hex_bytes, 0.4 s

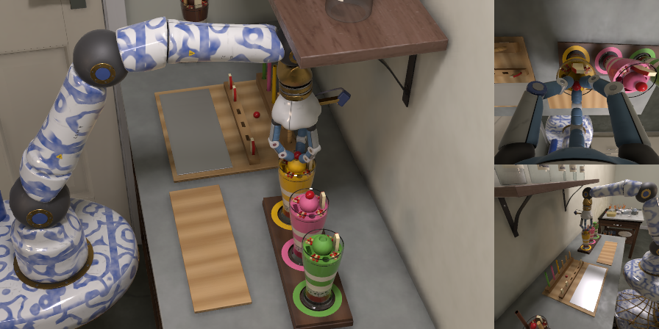R 101 1021 1173, 7 100 2, -32 4 -95, 12, tips 0 -14 146, 12 7 146, -13 7 146. Base. Camera 2053, 0 67 74, 100 0 0

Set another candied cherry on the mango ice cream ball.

8037FB8107C1798803FFF800800800800800800800800800800800800
